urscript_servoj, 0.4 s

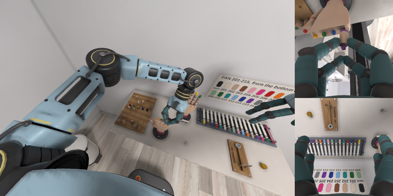R joints 114 72 -94 109 103 -106 -51, 419 -329 316, 0 0 -100, 0 100 0, 112, tips 19 -66 131, 19 66 131, -19 66 131, -19 -66 131. L joints 100 7 -106 80 -58 95 -38, 382 3 188, -40 15 -90, -30 -95 -3, 8, tips 19 12 130, 19 -12 130, -19 -5 130, -19 4 129. Torso joints 719. Base. Camera 128 24 617, 63 22 -75, 33 -94 0
servoj([1.9880, 1.2609, -1.6350, 1.9089, 1.8044, -1.8416, -0.8955]) # right
rq_move(0) # right
set_thumb([0.019, -0.066, 0.131]) # right
set_index([0.019, 0.066, 0.131]) # right
set_middle([-0.019, 0.066, 0.131]) # right
set_ring([-0.019, -0.066, 0.131]) # right
servoj([1.7432, 0.1189, -1.8456, 1.3946, -1.0190, 1.6499, -0.6595]) # left
rq_move(237) # left
set_thumb([0.019, 0.012, 0.130]) # left
set_index([0.019, -0.012, 0.130]) # left
set_middle([-0.019, -0.005, 0.130]) # left
set_ring([-0.019, 0.004, 0.129]) # left
set_torso([0.719])
set_base([0.000, 0.000, 0.0000])

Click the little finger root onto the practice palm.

servoj([1.9865, 1.2583, -1.6360, 1.9041, 1.8034, -1.8408, -0.8979]) # right
servoj([1.7174, 0.1130, -1.8606, 1.3848, -1.0377, 1.6300, -0.6683]) # left
rq_move(255) # left
set_thumb([0.019, -0.022, 0.106]) # left
set_index([0.019, 0.036, 0.084]) # left
set_middle([-0.019, 0.038, 0.084]) # left
set_ring([-0.019, -0.038, 0.083]) # left
set_base([0.000, 0.000, -0.0001])
